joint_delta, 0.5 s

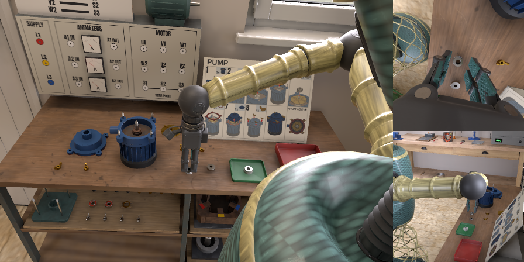R joints 105 33 70 121 95 73 17, 587 -23 47, 0 0 -100, 93 -38 0, 40. Torso joints 557. Base. Camera -17 257 693, 71 -35 -62, -38 -92 7

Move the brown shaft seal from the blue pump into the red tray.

R572472568437617568446500 T499 B500500500
